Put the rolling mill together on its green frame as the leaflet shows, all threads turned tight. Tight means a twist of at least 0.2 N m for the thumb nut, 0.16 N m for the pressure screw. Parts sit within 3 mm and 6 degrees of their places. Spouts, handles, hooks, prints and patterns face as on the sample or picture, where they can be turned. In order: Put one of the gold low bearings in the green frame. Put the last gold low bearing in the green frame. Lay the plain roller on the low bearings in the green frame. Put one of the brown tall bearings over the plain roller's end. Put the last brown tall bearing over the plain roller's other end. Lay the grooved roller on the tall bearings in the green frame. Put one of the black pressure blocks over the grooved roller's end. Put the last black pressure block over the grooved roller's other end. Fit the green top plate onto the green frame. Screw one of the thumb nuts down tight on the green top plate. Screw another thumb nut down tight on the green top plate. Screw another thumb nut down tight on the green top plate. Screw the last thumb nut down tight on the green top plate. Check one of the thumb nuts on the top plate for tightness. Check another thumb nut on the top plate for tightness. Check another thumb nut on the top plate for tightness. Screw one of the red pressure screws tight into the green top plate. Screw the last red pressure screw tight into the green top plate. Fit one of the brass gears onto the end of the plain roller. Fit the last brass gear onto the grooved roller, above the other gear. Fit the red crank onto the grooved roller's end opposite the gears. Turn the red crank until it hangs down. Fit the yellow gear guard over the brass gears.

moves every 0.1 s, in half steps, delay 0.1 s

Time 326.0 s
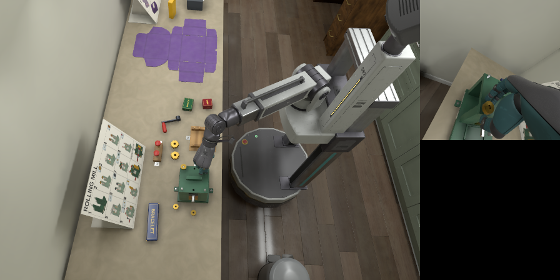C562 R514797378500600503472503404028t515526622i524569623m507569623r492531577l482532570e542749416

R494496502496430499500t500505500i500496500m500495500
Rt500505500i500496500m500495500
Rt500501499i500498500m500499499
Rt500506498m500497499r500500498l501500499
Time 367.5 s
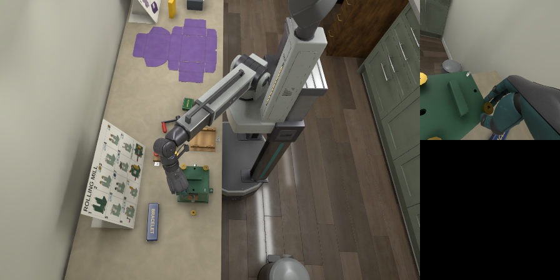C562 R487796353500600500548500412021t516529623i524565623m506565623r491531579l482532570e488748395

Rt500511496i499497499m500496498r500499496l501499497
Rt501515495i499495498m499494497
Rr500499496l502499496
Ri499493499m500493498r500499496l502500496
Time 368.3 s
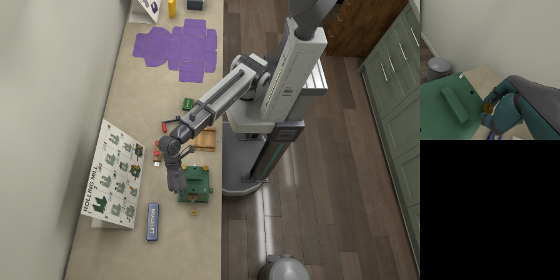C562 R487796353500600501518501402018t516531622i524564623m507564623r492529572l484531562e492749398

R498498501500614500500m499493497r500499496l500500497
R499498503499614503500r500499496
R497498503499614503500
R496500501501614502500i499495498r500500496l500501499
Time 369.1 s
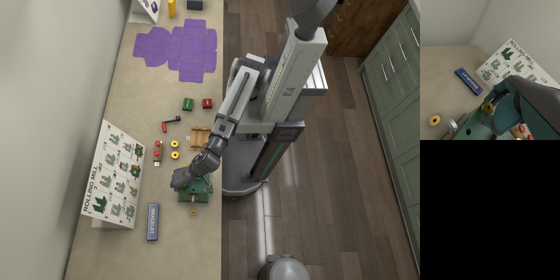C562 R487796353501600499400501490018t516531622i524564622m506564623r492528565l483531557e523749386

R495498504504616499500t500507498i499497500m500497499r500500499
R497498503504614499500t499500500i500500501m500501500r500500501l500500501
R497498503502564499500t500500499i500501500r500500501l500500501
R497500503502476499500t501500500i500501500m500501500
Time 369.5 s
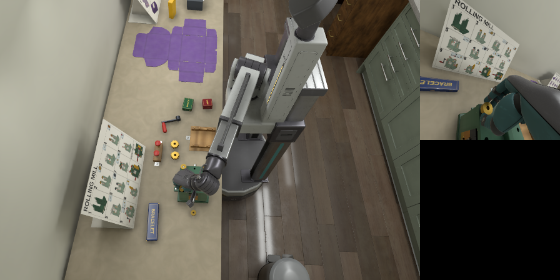C562 R487796353499600499424500565021t515529622i524564623m506565623r492528566l483531557e521748364

R497500505501412497500t501500500i500502499m500501500
R499500503500390500500t500499500i500503500m500502500
R499500503500384500500t500498499i500503499m500504500
R499500503500384500500i500501500m500503500
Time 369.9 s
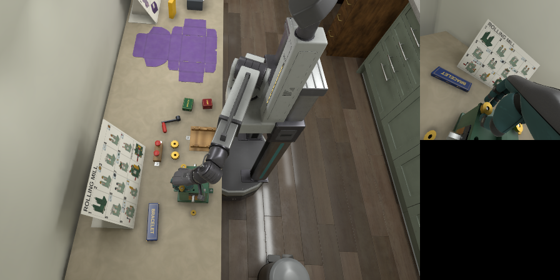C562 R487796353500600500401500511024t516528622i524567623m506567623r492529566l483531557e524748374

R498498501497384499500t500498500i500501500m500502500r500500503l500499504
R498498501496384499500t499499500i500501500m500501500l500500505
R497496503496384499500i500502500r499502506l499501509
R497496503496386501500r499502506l500500505
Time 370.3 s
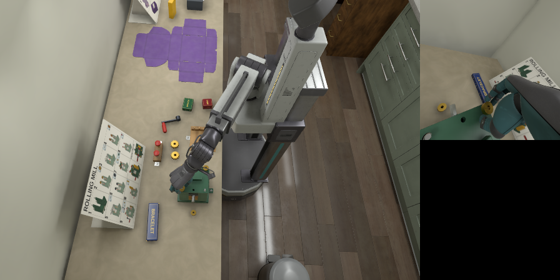C562 R487797353501600501425501434028t515526622i524568623m506569623r492529569l483531561e519749394

R496496501496384501500t500503500i500498500m500497500r499502508l500501509
R496498501497384499500t500504500i500497500m500495500
R496496499497384497500i500497500r500501503
R496496499497384497500t500504500i500497500m501500500l500501502
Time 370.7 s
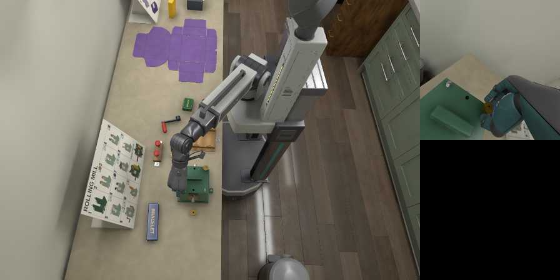C562 R487797353499600502499502400023t515528622i524567623m506567623r491531578l482531570e502749401

R496496501497434499500i500497500m500501500
R496498501497522499500t500499500i500496500
R499498503499588498500t500504499i500499500m500497499r500500498
R499498503499612498500t501509497i499498499m500494498r500499496l501500497
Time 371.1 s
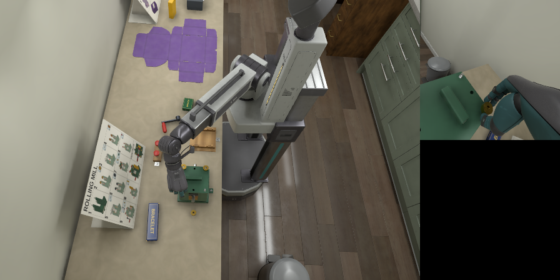C562 R487796353500600501518501402022t515529622i524564623m506567623r491532579l482532570e492748398

R498498501498614501500t501513496i499495499m500492498l501499496
R498498501498614501500i499494498r500499496l502499496
R498498501498614501500m500492498r500499496l502499496
R496498501501614502500r500499496l501500496
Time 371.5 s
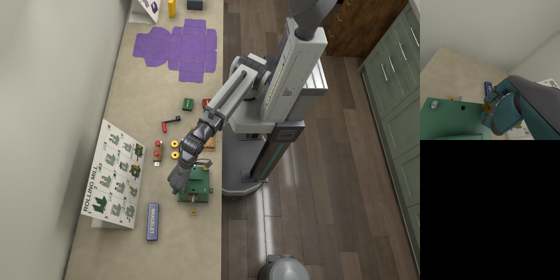C562 R487796353501600501440501420018t515532621i524564623m506565623r491531575l483531566e511749400

R496498501501616502500r500499496l501499496
R496498501501614502500r500499496l501499496
R496500501501614502500r500499496l501500496
R496500501502614499500r500499496
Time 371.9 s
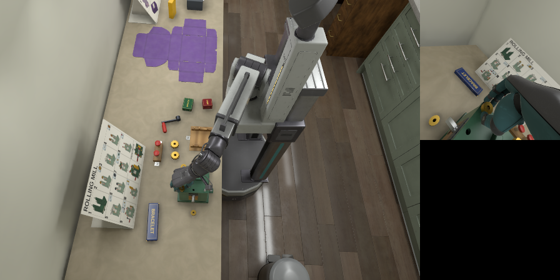C562 R487796353500600499400500491018t516532621i524564622m507564623r492529571l484530560e523749386

R497500503502614499500t500506499i499497500m500497499r500500499l500500501
R497500503502616499500t500501500i500501500m500501500r500501502
R497500503502566499500t500500499
R496500501502476499500t500500499m500502500
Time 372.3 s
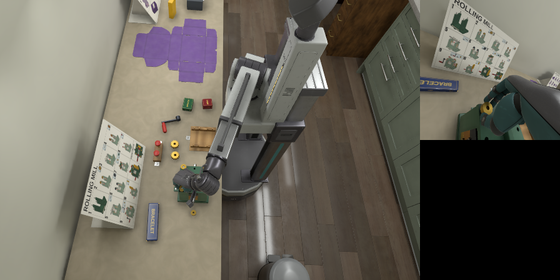C562 R487796353499600499424500565020t515530622i524565623m507564623r492529570l484530560e521748364

R497500503501410497500i500501500m500502500
R499500503499386498500t501500500i500502500m500502500
R499500503498384501500t501498500i500503500m500503500
R499498503498384501500i500502500
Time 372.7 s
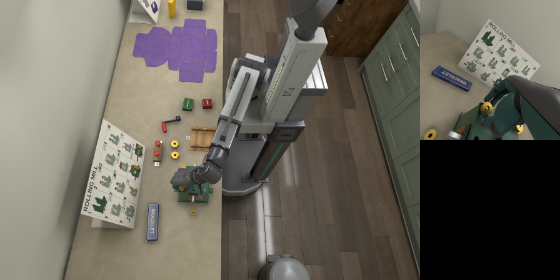C562 R487796353501600501401501511023t516528621i524566622m507567623r492530571l484530560e524748374

R498498501498384501500t500499500i500499500
R496498501496384499500t499498500i500500501m500502500r500500503l499501504
R496496501496384499500i500501500r500500504l499501505
R496496501496384499500i499502500r500501504
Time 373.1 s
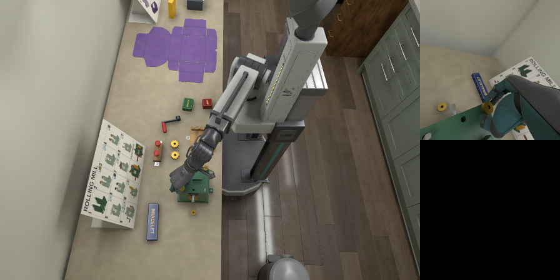C562 R487797353501600502425502434027t516526621i524567623m507570623r492530573l483530562e519749394

R496496501496386499500i499502500r500501504l499502506
R496496501496386499500l499501506
R496496501496384499500t500502501i500498500m500496500l500501505
R496496499497384499500t500504501i500496500m500495500
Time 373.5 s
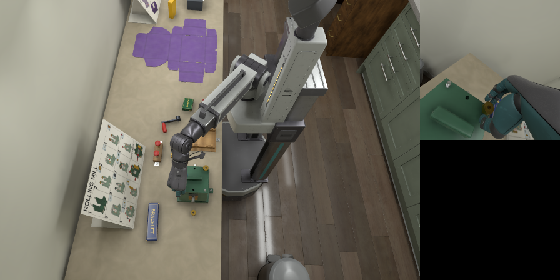C562 R487797353500600502499502400029t515526621i524570623m507570623r492531578l482532569e502749401

R496496499497410499500i500496500m500495500
R496496501497454497500t499505500i500496500m499500500
Rt500502499i500499500m500499499
Rt500506498i500498500m500496499r500500498l500500499
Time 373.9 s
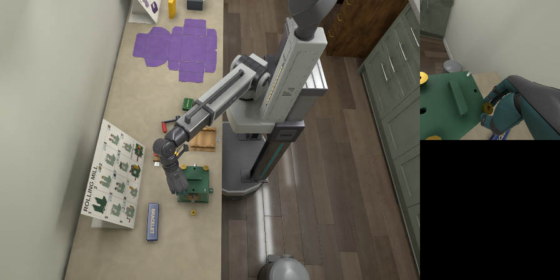C562 R487796353500600500548500412021t515530622i524565623m506567623r492531578l482532570e487748395

Rt501509497i499497499m500494498r500499496l501499496
R498500501500524500500t500505498i500499499m500497499
R498500501500568500500t500506498i500499499m500497499r500499496l502499496
R498498501500602500500t500507498i500498500m500496499r500499496l502500496
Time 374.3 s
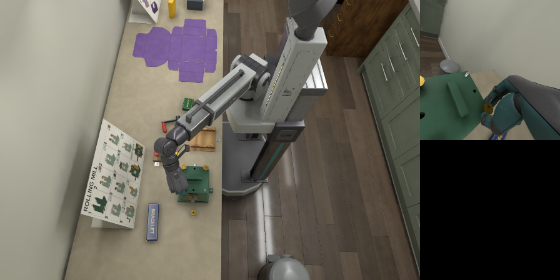C562 R487796353500600501537501407019t515531621i524564622m507565623r492530575l483531567e488749395

R497498503500612500500t501508498i499497500m499495499r500499496l501500496
R498500501500614500500t502509497i499496499m499494498r500499496l501499496
R498500501499616503500t502510497i499495499m499493498r500499496l500499496
R498500501499614503500t502511496m500493497r500499496
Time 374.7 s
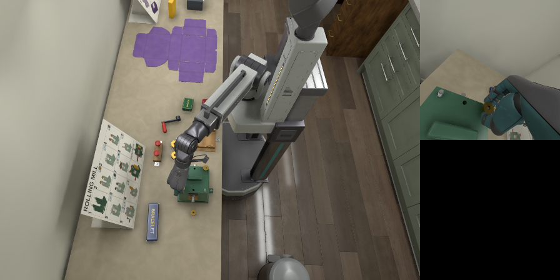C562 R487797353501600501458502409018t515532621i523564623m506565623r492529571l484530561e506749401

R496500501501614502500r500499496
R496500501501614502500t501510497r500500496l500501498
R496500501501616502500
R497500503503616501500
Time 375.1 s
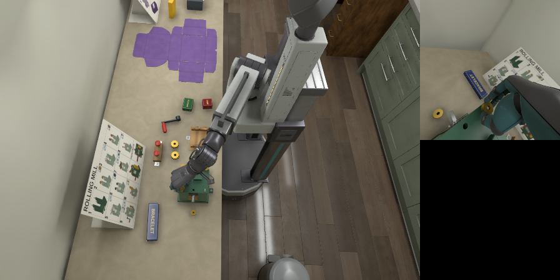C562 R487797353501600499405501470018t516532621i524564623m506565622r492528567l483530558e521749390

R497500503502616499500r500500497
R497500503502616499500t500505498i500498499m500497499r500500499
R497500503502614499500t500501500i500501500m500501500r500500501
R497500503504564499500t500499500r500500501
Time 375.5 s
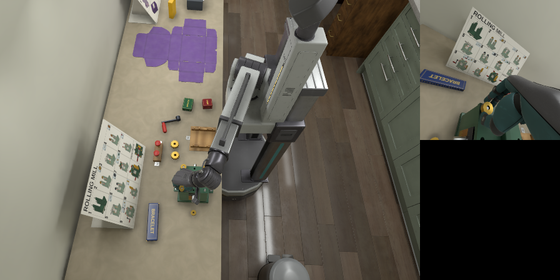C562 R487796353500600498414501551019t516531621i524564623m506565622r492528565l483531557e523748369

R497500503502476499500m500501500
R497500503502412499500i500501500m500501500
R499498503500388500500t500500499i500502500m500502500
R499498503500384500500t499498499i500503500m500503500
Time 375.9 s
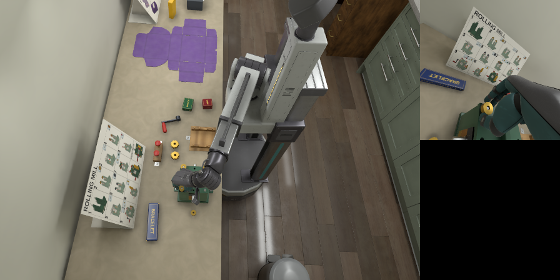C562 R487797353501600500405501532022t517528622i524566623m506566622r492528566l483531557e523748369

R499498503498384501500
R498498501498384501500t499498500i500502500r500500503l500500502
R497496503496384501500i500502500m500501500r499502505l499501505
R497496503496384501500t499499501r499501506l500500505
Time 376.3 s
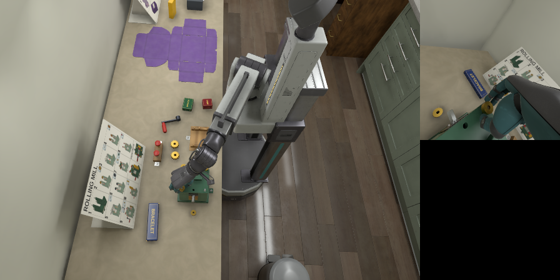C562 R487797353501600502413502451027t516527621i524569623m506569622r492528568l483531558e521749390

R496496501496384499500r499502507l500501509
R496496501496386499500t500502500i500497500m500498500r500502507l500501509
R496496501496384499500t500505500i500496500m500496500
R496496501496384499500i500496500
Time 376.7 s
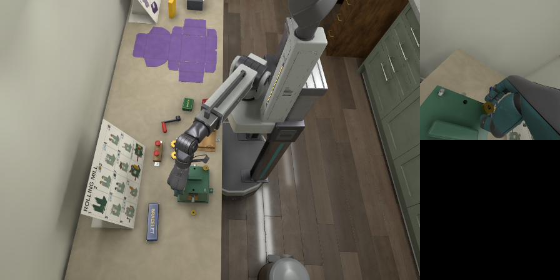C562 R488797353500600502478502402026t515527622i524568623m506568622r491531577l483532568e507749401

R494496500497384499500t500504500i500496500m500499500
R496496499497434499500t500501500m500501500
R496498501497522499500t500504499i500499500m500498500r500499498
R499500503499588498500t500510497i499497499m500495499r500499496l501500497
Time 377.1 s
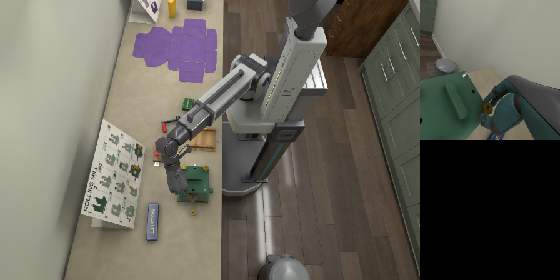C562 R487797353500600501535501406022t516529622i524564623m506567623r492532578l482532570e490749396

R499500503500612500500t501513496i499495499m500494498l501499496
R498498501500614500500t502510496i499494498m500494497r500499496
R498498501498614501500t502511496i499493498m500492497r500499496l501499496
R496498501499614503500r500499496l501500496
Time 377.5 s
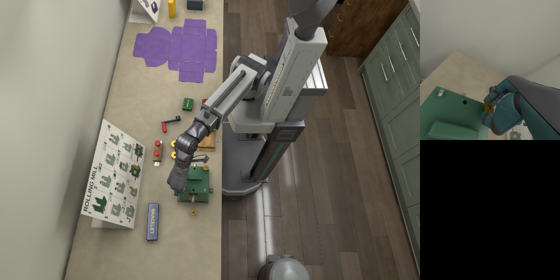C562 R487797353501600501458502409018t515532621i524564623m506566622r492530575l483531566e506749401

R496498501501614502500t502511497r500499496l501500496
R496498501501616502500r500499496l501500496
R496498501501614502500m499493498r500499496l501500496
R496498501501614502500r500499496l500500497
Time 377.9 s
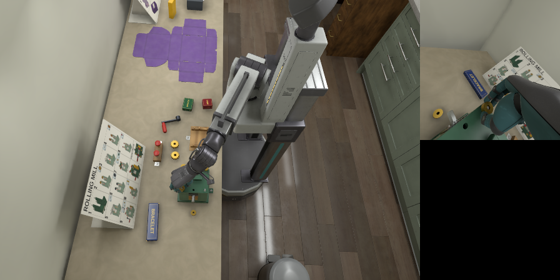C562 R487797353501600500404501471018t517532621i524564622m507565622r492529570l484531560e521749390

R496500501502614499500t500512496r500499496l500500498
R496500501502614499500t500506498i499497499m500498499r500500499l500500499
R497500503502614499500t500501500i500501500m501501500r500501502l500500502
R497500503502564499500t501500500m501501500
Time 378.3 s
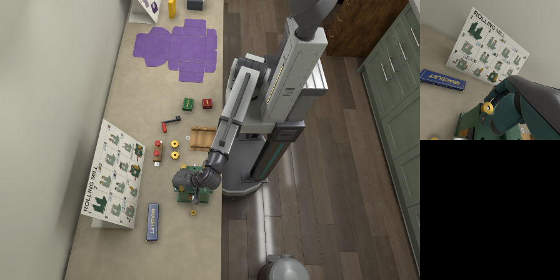C562 R487797353500600499414500551018t516531622i524564622m506564622r492528567l484531557e523749369

R497500503502476499500i500501500m500502500
R497500503499412498500t501500499i500501500m500502500
R499500503499388498500t500500499i500502500m500502500
R499498503500384500500t499498499i500503500m500502500
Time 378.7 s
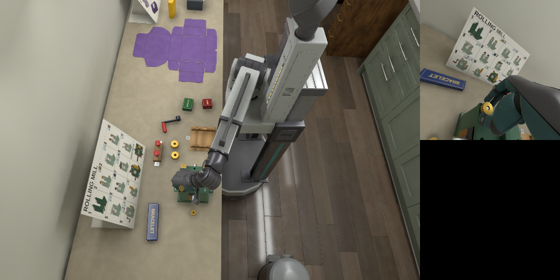C562 R487797353500600500405500531023t518528622i524565622m506567622r492529569l483531559e523749369

R499498503498384501500i500501500
R498498501496384501500t499498500i500501500m500501500r500500502l500500502
R498498501496384499500m500501500r500501503
R496498501496384499500t499498501i500502501l499501505
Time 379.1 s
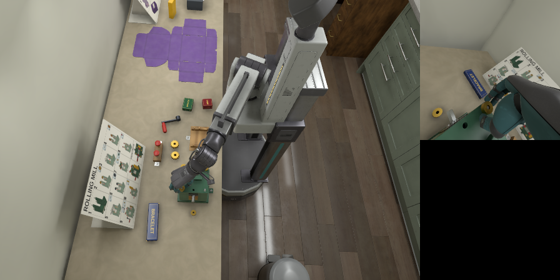C562 R487797353500600501413501450026t516527621i524567622m506568622r492529570l483531560e521749390

R496496501496386499500m500501501r499501505l499501507
R496496501496386501500r499501505l499501507
R496496501496386499500t499500500r499501503
R496496499496384499500t499504500i500495500m500497500r500501502l500501504
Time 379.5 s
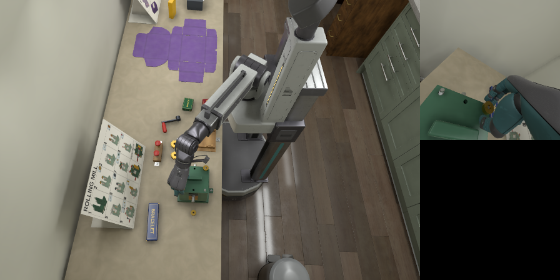C562 R487797353500600502478502402030t516525622i524569623m506569623r491531576l482532568e507749401

R496496499497384499500t499506500i500493500m500494500
R496496499497410497500
R496496501497454497500t500505500m500495500
R496496501497486499500t500504499i499497500m500499499
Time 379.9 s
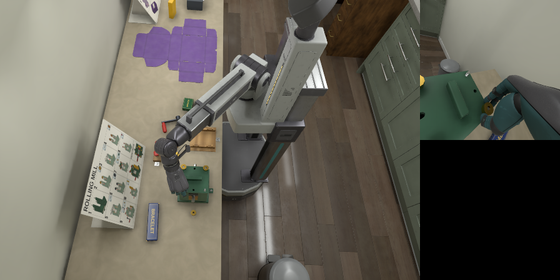C562 R487797353500600501546501411020t515529622i524564623m506565623r491532578l482532570e489749395

Rt501509497i499494499m500496498r500499496l501500498
R496498501l502499496
R496498501499524498500t500509497r500499496
R497498503500568500500t500511497i499493499m500495499r500499496l502499496
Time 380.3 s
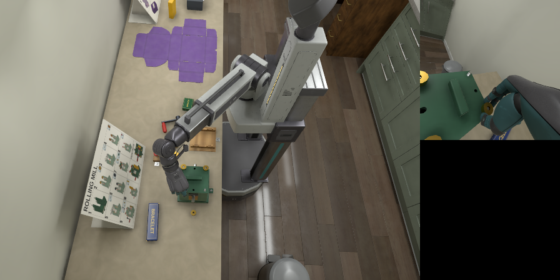C562 R487797353500600500547500412019t516530622i524563623m507564623r491531576l483532567e487749395

R499500503500602500500r500499496l501499496
R497500503500614500500t501512496m499494498r500499496l501499496
R496500501500614500500t502512496i498493498m499492497r500499496l501499496
R497500503500614500500t502513496r500499496
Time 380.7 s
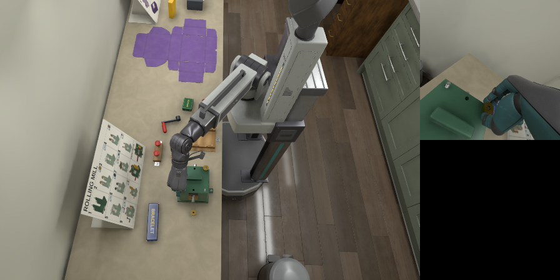C562 R487797353501600501477501403017t514531622i525562623m506565623r492530572l484530562e502749401

R497500503501614502500i498492498r500499496l500500498
R497500503501614502500m500492497r500499496l500501498
R497500503501614502500r500500496
R497500503501614502500r500500496l500501499
